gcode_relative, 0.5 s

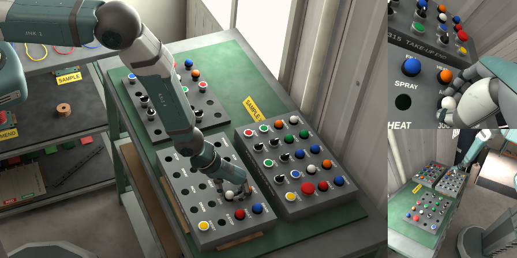R 513 -402 77, 0 0 -100, 73 -68 0, 22, tips 15 28 124, 21 65 125, 3 64 125. Camera -113 -1072 1276, 41 56 -72, 82 -58 2

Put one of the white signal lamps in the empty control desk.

G91 G1 X0.5 Y2.2 Z29.3 A0.0 B0.0 C0.0 S40.0
M100 (thumb) 0.0 -12.9 1.2
M100 (index) 0.1 10.4 0.2
M100 (middle) -0.1 12.6 1.2
